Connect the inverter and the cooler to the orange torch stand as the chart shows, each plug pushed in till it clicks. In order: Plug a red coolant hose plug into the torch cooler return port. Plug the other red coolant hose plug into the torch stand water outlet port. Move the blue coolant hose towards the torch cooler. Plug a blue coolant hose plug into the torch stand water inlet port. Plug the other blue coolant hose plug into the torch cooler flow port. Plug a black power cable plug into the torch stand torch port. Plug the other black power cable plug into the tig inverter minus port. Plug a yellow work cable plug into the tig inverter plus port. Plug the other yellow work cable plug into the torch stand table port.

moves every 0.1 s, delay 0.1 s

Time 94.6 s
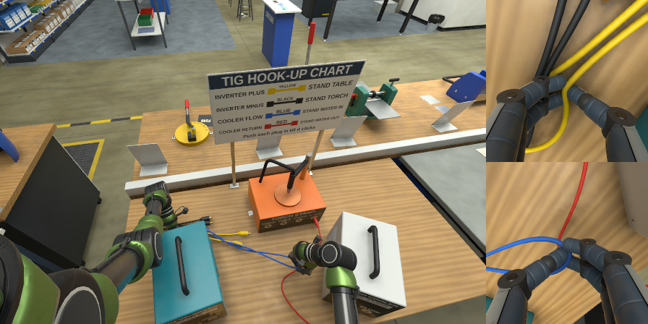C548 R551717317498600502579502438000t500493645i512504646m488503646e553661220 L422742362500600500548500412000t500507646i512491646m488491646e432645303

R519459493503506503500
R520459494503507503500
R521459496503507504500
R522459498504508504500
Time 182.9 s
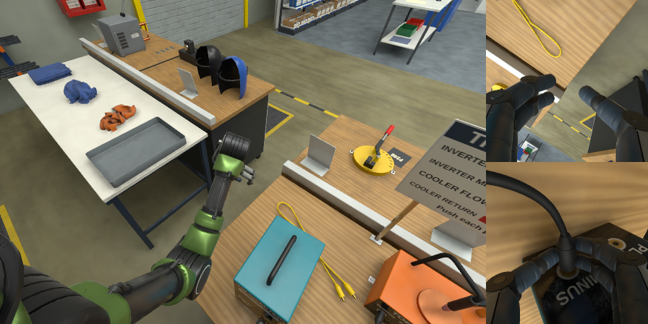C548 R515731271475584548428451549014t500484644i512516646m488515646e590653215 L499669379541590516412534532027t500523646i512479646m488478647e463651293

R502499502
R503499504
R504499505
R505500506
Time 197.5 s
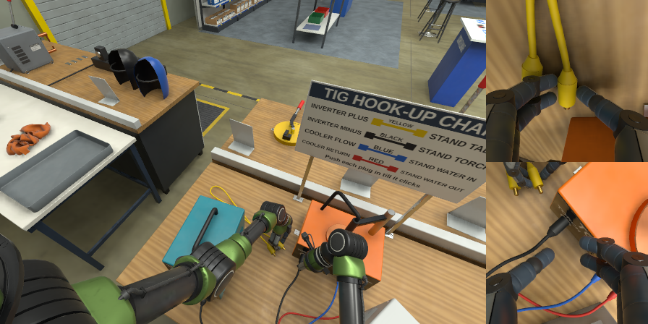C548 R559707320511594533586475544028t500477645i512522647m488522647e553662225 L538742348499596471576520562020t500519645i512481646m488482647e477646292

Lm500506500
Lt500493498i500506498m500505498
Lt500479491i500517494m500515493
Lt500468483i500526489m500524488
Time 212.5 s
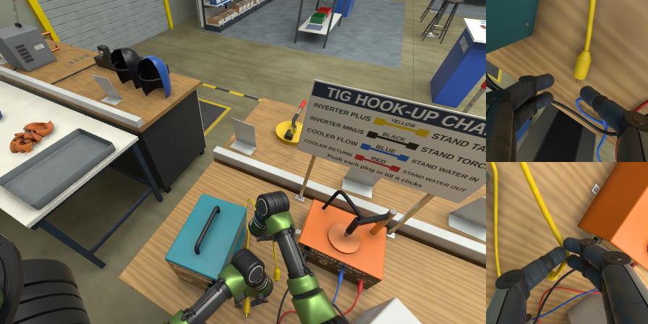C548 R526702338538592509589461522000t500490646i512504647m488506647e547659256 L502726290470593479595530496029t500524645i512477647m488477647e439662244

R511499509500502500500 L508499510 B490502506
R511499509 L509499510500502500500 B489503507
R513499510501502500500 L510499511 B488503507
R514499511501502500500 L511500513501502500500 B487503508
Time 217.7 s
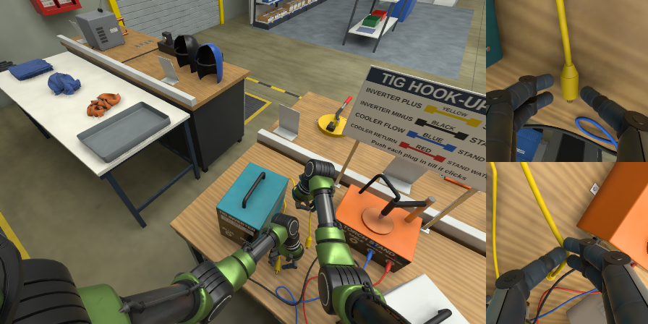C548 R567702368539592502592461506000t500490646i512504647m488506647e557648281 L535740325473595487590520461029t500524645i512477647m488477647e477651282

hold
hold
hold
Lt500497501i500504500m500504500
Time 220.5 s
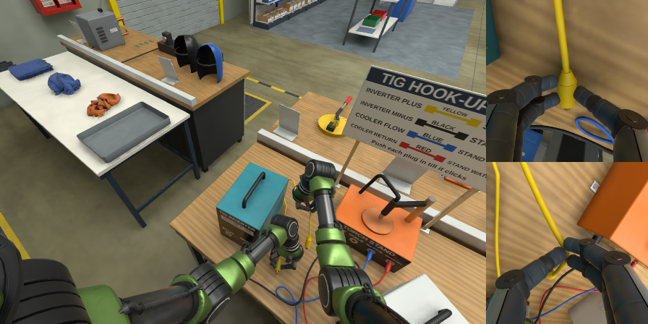C548 R567702367538592502592462502000t500490646i512504647m488506647e557649279 L534737323473596489590521461014t500515644i512483646m488486646e474653278

R498499491500505501500 L494475490503504501500
R498499491500505502500 L492477490503505501500
R497499490500506502500 L491478488503507502500
R497499489500506502500 L489479487504508503500
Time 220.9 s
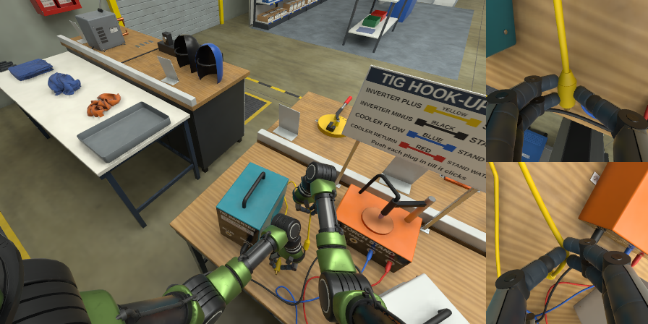C548 R566702365537593500593463497000t500490646i512504647m488506647e557650278 L533730321472596493588523458014t500515644i512483646m488486646e471656274

R497500487499507502500 L485480485505511504500t500469482m500527486
R496500486499507502500 L482480483506513504500
R496500486499507502500 L478481481507517505500
R496500486499507502500 L477482481508519505500
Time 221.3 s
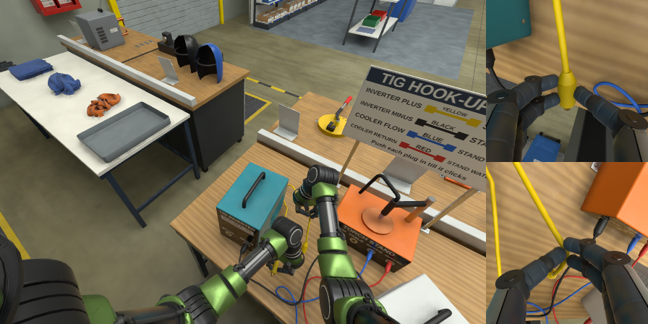C548 R565702360534594496593465489000t500490646i512504647m488506647e557652274 L527722316468595504580529447014t500515644i512483646m488486646e464659266

R496500488499506502500 L475484481508520505500
R496501488499506502500 L475486482508521504500
R496502490499506503500 L476489483508522504500
R497502493500506503500 L476492485507523503500
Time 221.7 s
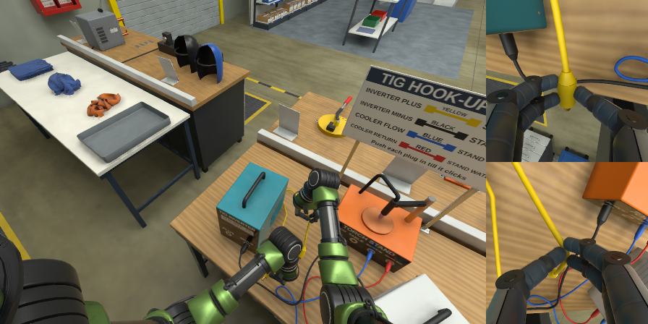C548 R564703356532595492593467483000t500491646i512504647m488506647e557654271 L519716311466592521564539433014t500515644i512483646m488486646e456661258

R497503495500505503500 L476494487506525503500
R497505497501504502500 L474495490506527502500
R496506497501504502500 L473496491506529502500
R495508498501503503500 L471497492506531502500
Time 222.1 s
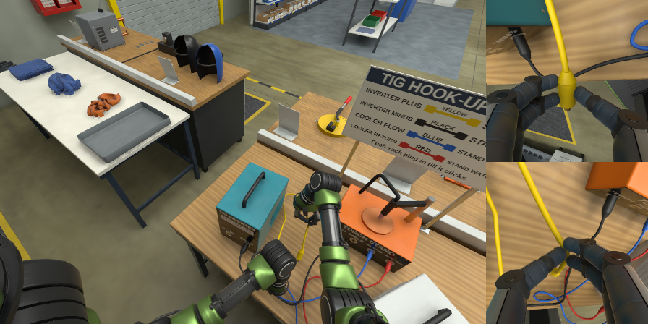C548 R563704355528595491593470478000t500491646i512504647m488506647e557654270 L512715307471589535544545422014t500515644i512483647m488486646e449662253

R495509498500503503500 L470497494506533501500
R495510499501503503500 L469497496506534501500
R495511499501503503500 L469498498505534500500
R496512500501503503500 L470498501504535500500
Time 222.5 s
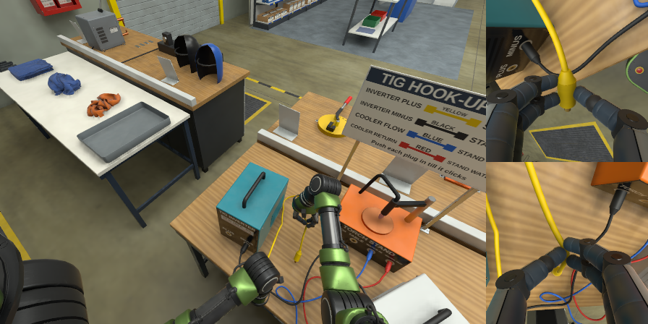C548 R562708354525596490593474473000t500491646i512505647m488506647e557655269 L502714306489585551507552415014t500515644i512482647m488486646e434661243

R496512500501502503500 L472498504503535499500
R497513501501501503500 L474499508502535500500
R498513501501501503500 L477500511501534501500
R499514503501501503500 L478500513500534503500t500469483i500530485m500527485
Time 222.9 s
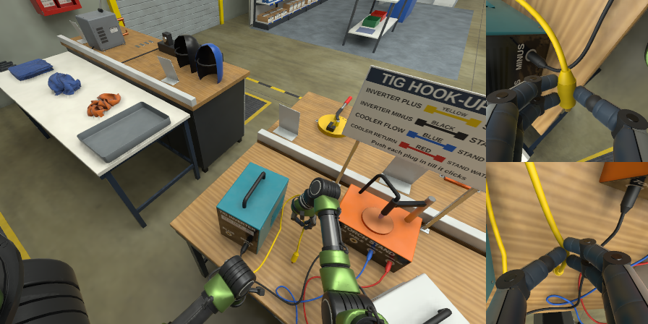C548 R561712355521597491593477471000t500491646i512505647m488506647e558655269 L494713308509584554477554419014t500515644i512482647m488486646e428659235

R500515504501501504500t500535476 L478501515500535506500
R501517506501501504500 L477501516500536509500
R502518506501500504500 L477502517501536512500
R503519507501500504500 L478503518501535513500
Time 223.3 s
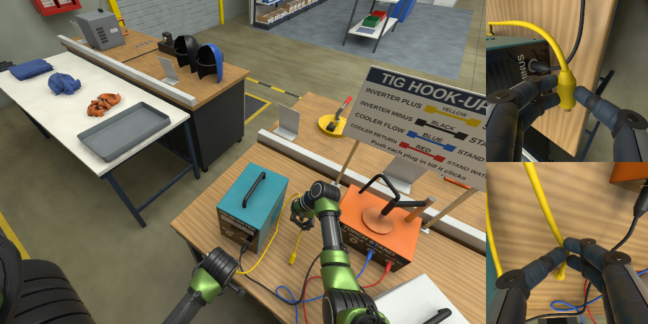C548 R560718357517598492593481469000t500491646i512504647m488505647e559654271 L486714314527585545440551439014t500515644i512482647m488486646e431658230

R503519508501500503500 L478504518502535514500
R503518508501500503500 L479504517502535514500
R502518508501500503500 L480504516502534513500
R502517508501500504500 L482505515501533513500
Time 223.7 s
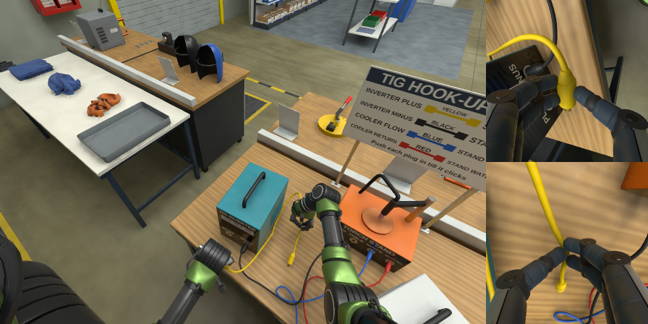C548 R561724359513599492594485469000t500491646i512504646m488505647e560653273 L480715319529589536416542466014t500515644i512482647m488486646e434659231

R503516508501500504500 L484507515501532513500
R503516508502500503500 L487508516501531513500
R503516507502500503500 L490510518501530513500
R502516507502500503500 L493513520501530513500
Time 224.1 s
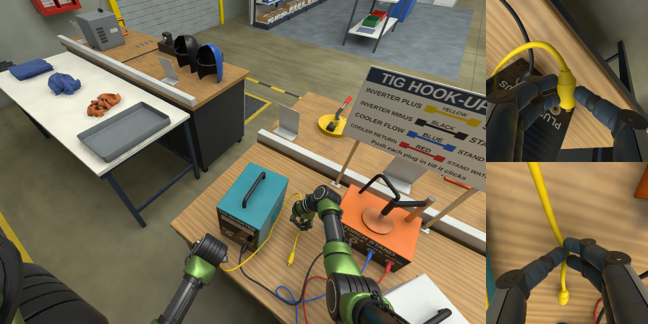C548 R562730363509599494594489469000t500491646i512504646m488505647e561650278 L474717324528593526404529501014t500515644i512482647m488487646e436660233

R502515508502500503500 L496516521502529514500
R502514508503499503500 L498518523502529514500
R502513507 L500519522503527514500
R502512506503499502500 L501519521503525513500t500470483i500531484
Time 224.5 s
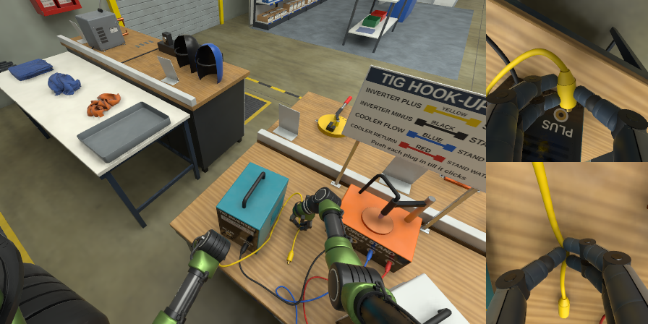C548 R563736366506600496595493468000t500491646i512504646m488505647e563647283 L473723331521596518407514534014t500515644i512482647m488487646e439661238

R501509505 L502516517503520511500
R501506503m500472483 L501513513503515509500
R500503502501500501500 L500508507502509506500
hold
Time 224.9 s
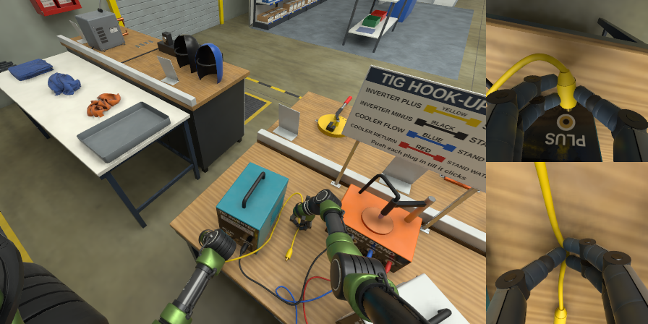C548 R564740368504600499595496469000t500491646i512504646m488505647e564644287 L473728338512598517417500556014t500515644i512482647m488487646e441662242

hold
hold
hold
L500501503501502500500
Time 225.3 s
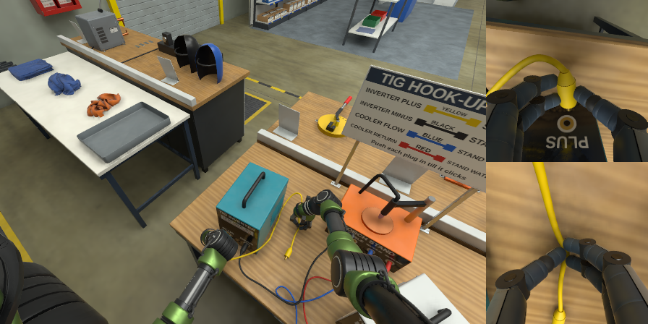C548 R564740368503600499595497469000t500491646i512504646m488505647e565643288 L473729339510598517419498558014t500515644i512482647m488487646e441662243

L502501506501504500500
L506501512501506501500
L508501516500507501500
L509501518500507501500
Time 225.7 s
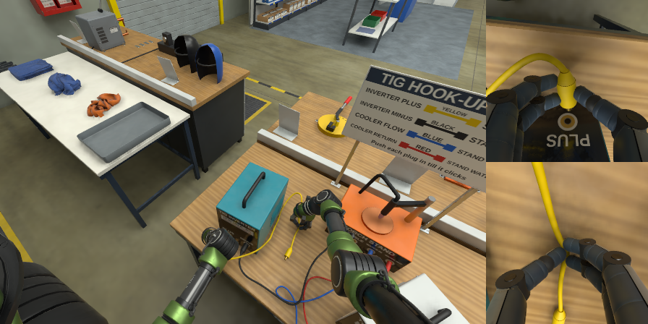C548 R564740368503600499595497469000t500491646i512504646m488505647e565643288 L475729340510598518420497561014t500515644i512482647m488487646e442662245

L508501516
L507500513501503500500
L505500510501502500500
L504500507
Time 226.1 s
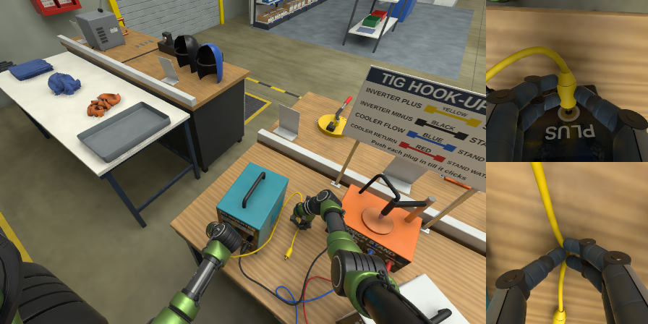C548 R564740368503600499595497469000t500491646i512504646m488505647e565643288 L478730346510598517424497565014t500516644i512483646m488487646e445662250

L502499505
hold
L501500502
hold
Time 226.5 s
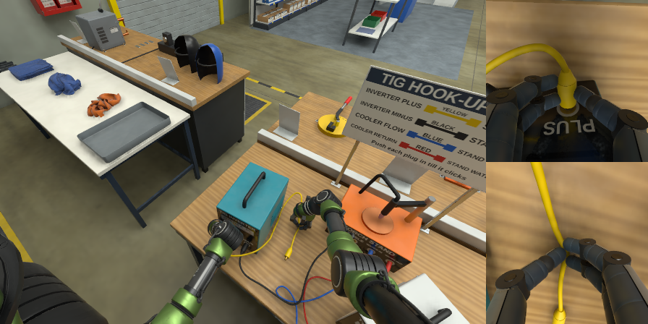C548 R564740368503600499595497469000t500491646i512504646m488505647e565643288 L479730348510598517425496566014t500516644i512483646m488487646e446662252

hold
L502500502
L503500504
L504500506
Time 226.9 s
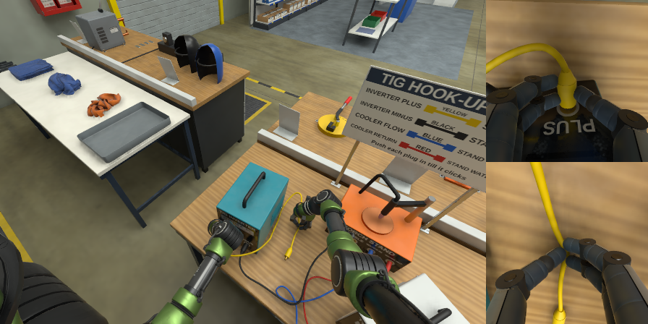C548 R564740368503600499595497469000t500491646i512504646m488505647e565643288 L479730348510598517425496566014t500516644i512483646m488487646e446662252

L504500506
L505500507
L505500508
L506500510
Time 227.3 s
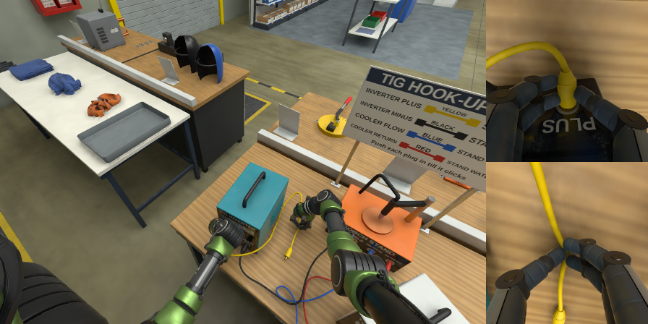C548 R564740369503600499595497469000t500491646i512504646m488505647e565643289 L480730350510598517425496566014t500516644i512483646m488487646e447662254

L507499511
L508499512t500468481i500529486m500525487
L507500512
L500500500500500500500
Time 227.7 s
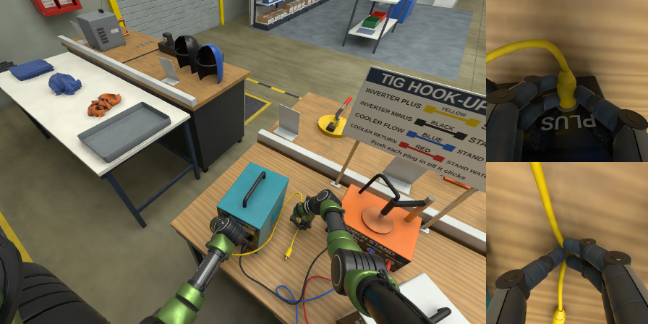C548 R564740369503600499595497469000t500491646i512504646m488505647e565643290 L480730351509598516425496566014t500515644i512482647m488486646e448662256

L500500500501500499500
hold
hold
hold
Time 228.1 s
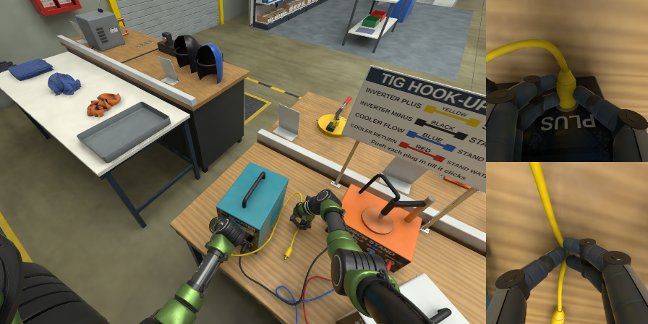C548 R564740368503600499595497469000t500491646i512504646m488505647e565643289 L480730350509598516424497565014t500515643i512482647m488486646e447662254

hold
hold
hold
hold
L500500498501501500500
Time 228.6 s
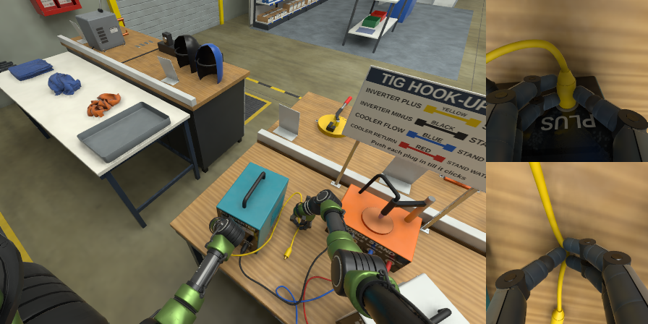C548 R564740368503600499595497469000t500491646i512504646m488505647e565643288 L480730350510598516424497565014t500515644i512482647m488486646e447662254

Ri500474484 L499500497t500475487i500523490m500520491
Rt500525485i500484490m500482490 L499500496t500491497i500508498m500507498
Rt500504495i500503497m500502497 Lt500501500i500499500m500499500
Rt500488500i500516500m500516500 Lt500502500i500498500m500498500
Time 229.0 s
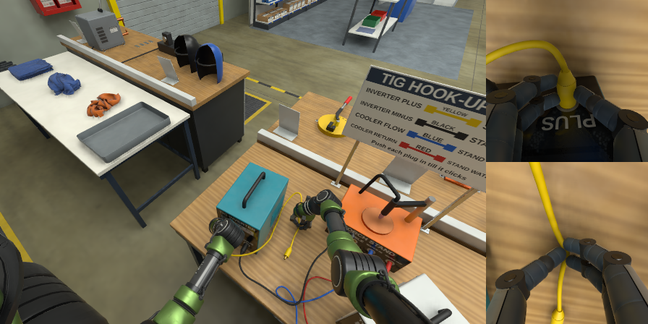C548 R564740368503600499595497469000t500490646i512505646m488506647e565643288 L480729349510598517425496566015t500516644i512481647m488486646e447662253

Rt500485500i500518501m500517500 Lt500502500i500497500m500497500
Rt500484502i500518502m500517501 Lt500503500i500496500m500496500
Rt500493501i500513501m500508501 Lt500506500m500492500
Ri500508500m500502500 Lt500507501
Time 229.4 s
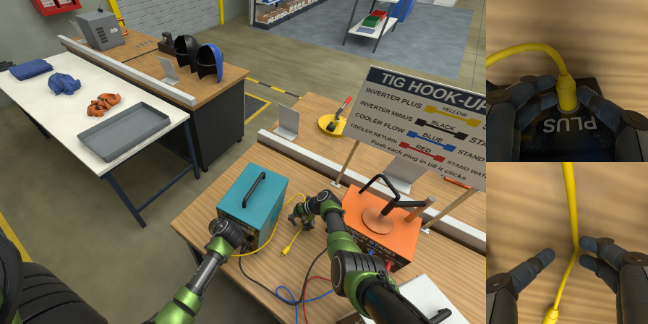C548 R564740368503600499595497469030t500476645i512524647m488523646e565643288 L480730349510598517425496566022t500519644i512478647m488482646e447662253

Rt500501500 Lt500505501
Ri500500499 Lm500498501
Ri500497500m500499500
R500496498i500495500 L499497499
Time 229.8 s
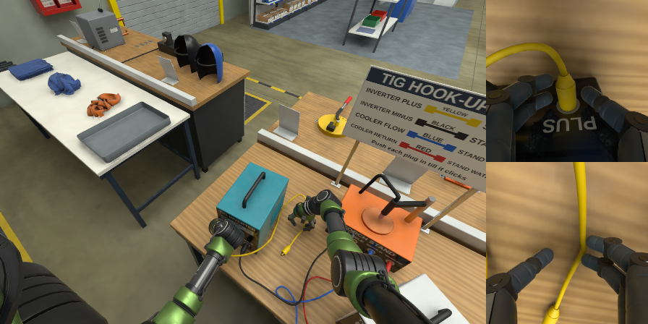C548 R564740368503600499595497469033t500476646i512529647m488523647e565643288 L480730349510598517425496566032t500525645i512476647m488476646e447662252

R500491498i500494500 L499495498
R500484498i500494500 L498491497
R499477498i500495499 L497487495
R497469495499501500500i500496499 L493482493500500499500
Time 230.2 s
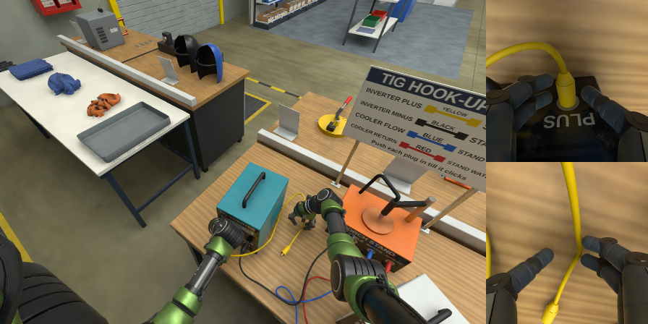C548 R564736368503600499595497469030t500476646i512524647m488523647e564646284 L479727348510598517425496566032t500525645i512476647m488476647e446662251

R493462490498502500500i500496499 L490477492499500498500
R488456482496504501500i500497500 L485473493499500497500
R483454474494506501500 L483470495498500497500
R479459466492508501500 L481470499498499497500
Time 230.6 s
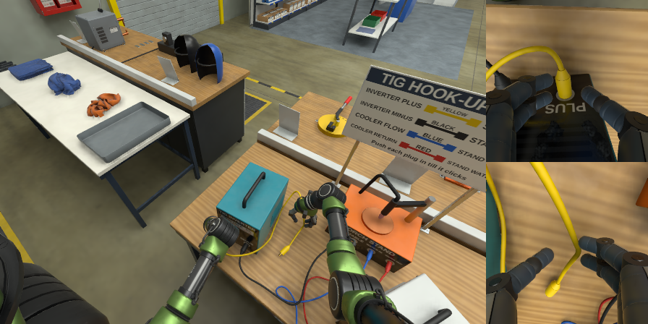C548 R561722363502600495594496465029t500476646i512521646m488523647e562651275 L475719346513598516425499566032t500525645i512476647m488476647e444662247

R476469460491509502500 L481471503498498497500
R475488456490510502500i500501500 L482473507499498497500
R475507455491510503500i500502500 L484474508499498498500
R477524459492509503500 L488477508499498498500
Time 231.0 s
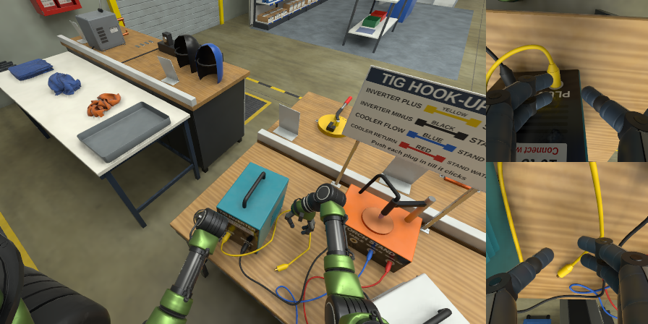C548 R554715351500599487590494457028t500476646i512521646m488523647e559655267 L470710348516598514424503565032t500525645i512476647m488476647e444662247

R481532465493508503500 L491481506500498499500
R487530475495506502500 L493486504
R492522483497504501500 L495491502
R496512491
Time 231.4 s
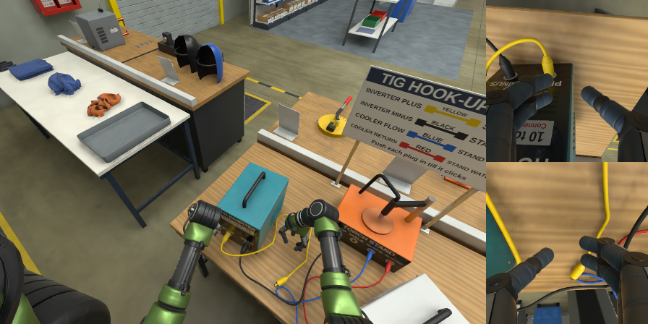C548 R547725340495598479586493449029t500476646i512522646m488523647e557659258 L467704350517598514423504563032t500525645i512476647m488476647e445662249

hold
R499501498
hold
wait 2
R499500495499503500500
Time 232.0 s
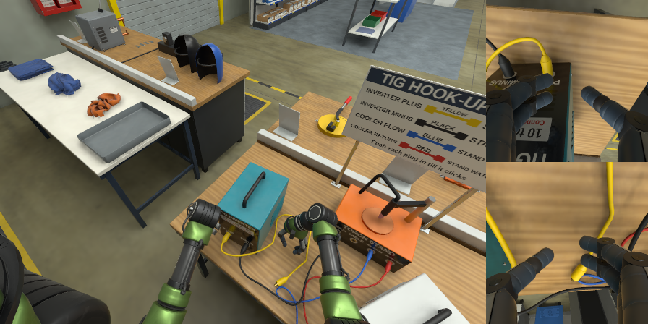C548 R547727339495598479585493448029t500476646i512522646m488523647e557659256 L466704350517598515422504563032t500525645i512476647m488476647e445662249

R497500490499505500500
R494500481499509499500
R491500474499513498500
R488501467498516498500
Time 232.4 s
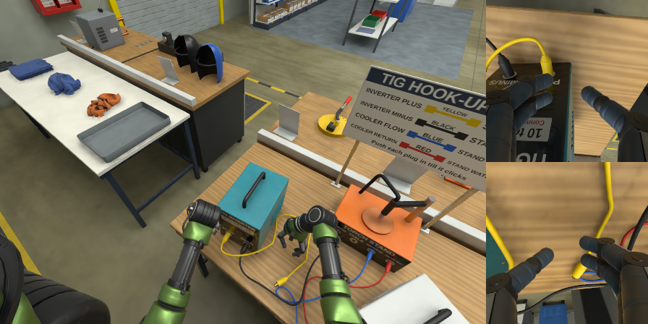C548 R546727336494597478583493444029t500476646i512522646m488523647e556660253 L466704350517598515422504563032t500525645i512476647m488476647e445662249

R486501464498518498500
R486502462497519498500
R486501462497520498500
R488501464498519498500
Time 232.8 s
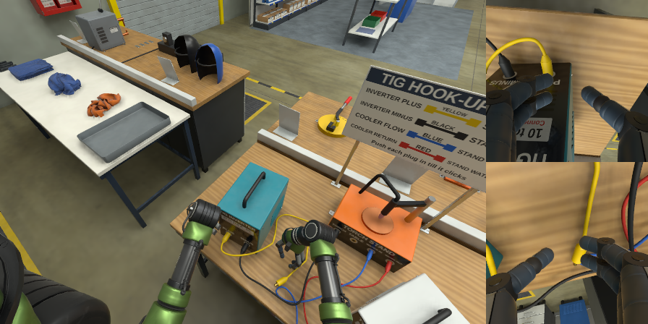C548 R541728323492597477567488427029t500476646i512522646m488523647e555662235 L466704351517598515422504563032t500525645i512476647m488476647e445662250

R489501467498517498500
R491501474498513498500
R493501481499509499500
hold
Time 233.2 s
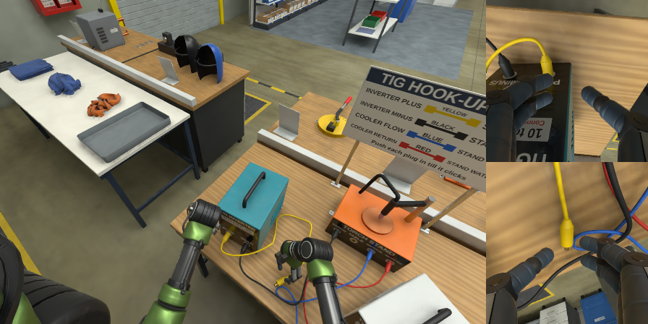C548 R537728313489597476552485416029t500476646i512522646m488523647e555662225 L466704351517598515422504563032t500525645i512476647m488476647e445662250

R499500495500502500500
hold
hold
R499505500499500500500
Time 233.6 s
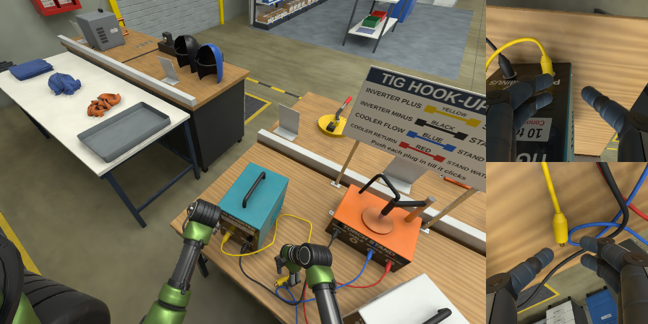C548 R537728311489597476549485414029t500476646i512522646m488523647e555662223 L466704351517598515422504563032t500525645i512476647m488476647e445662250

R499512500498500499500 L500499499
R499522501
R500528501498500498500
R500528501498500499500
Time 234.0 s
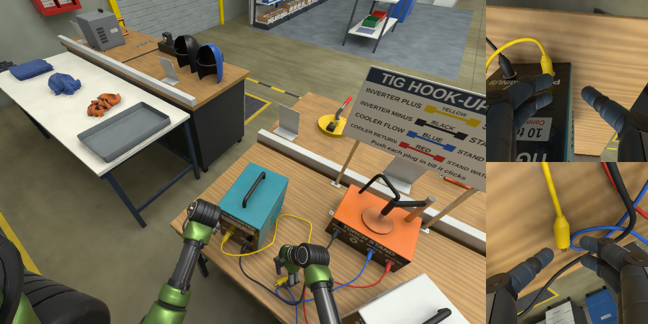C548 R536733311490596474549483415029t500476646i512522646m488523647e555662225 L466704351517598515422504563032t500525645i512476647m488476647e445662250

R500523501
R500517500
R500511499
hold
